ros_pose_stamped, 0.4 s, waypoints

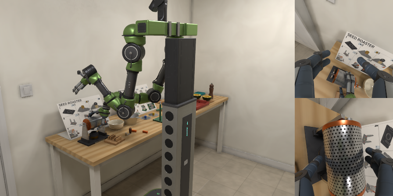R 484 238 944, 64 31 -71, 74 1 67, 106, tips 0 -62 145, 12 61 147, -12 60 147. L 532 321 1202, 69 15 -71, 34 -93 13, 66, tips 0 42 145, 12 -41 147, -12 -41 146. Base. Camera -905 1316 1560, 61 -75 -24, -78 -63 0
right_pose: {position: {x: 0.4842, y: 0.2384, z: 0.9443}, orientation: {x: 0.609, y: 0.694, z: 0.354, w: 0.149}}
right_gripper: {position: 0.1059}
right_thumb: {thumb_x: 0.0000, thumb_y: -0.0622, thumb_z: 0.1454}
right_index: {index_x: 0.0115, index_y: 0.0610, index_z: 0.1470}
right_middle: {middle_x: -0.0115, middle_y: 0.0605, middle_z: 0.1469}
left_pose: {position: {x: 0.5324, y: 0.3211, z: 1.2019}, orientation: {x: -0.904, y: -0.186, z: -0.384, w: 0.005}}
left_gripper: {position: 0.0662}
left_thumb: {thumb_x: 0.0000, thumb_y: 0.0421, thumb_z: 0.1454}
left_index: {index_x: 0.0115, index_y: -0.0412, index_z: 0.1467}
left_middle: {middle_x: -0.0115, middle_y: -0.0412, middle_z: 0.1465}
base: {forward: 0.0000, left: 0.0000, turn_left: 0.000}

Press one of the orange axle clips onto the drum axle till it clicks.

right_pose: {position: {x: 0.4445, y: 0.2051, z: 0.9869}, orientation: {x: 0.609, y: 0.694, z: 0.354, w: 0.149}}
right_gripper: {position: 0.0815}
right_thumb: {thumb_x: 0.0000, thumb_y: -0.0488, thumb_z: 0.1455}
right_index: {index_x: 0.0115, index_y: 0.0490, index_z: 0.1470}
right_middle: {middle_x: -0.0115, middle_y: 0.0483, middle_z: 0.1469}
left_pose: {position: {x: 0.5323, y: 0.3212, z: 1.2020}, orientation: {x: -0.904, y: -0.186, z: -0.384, w: 0.005}}
left_gripper: {position: 0.0651}
left_thumb: {thumb_x: 0.0000, thumb_y: 0.0417, thumb_z: 0.1453}
left_index: {index_x: 0.0115, index_y: -0.0417, index_z: 0.1467}
left_middle: {middle_x: -0.0115, middle_y: -0.0410, middle_z: 0.1464}
base: {forward: 0.0000, left: 0.0001, turn_left: 0.000}
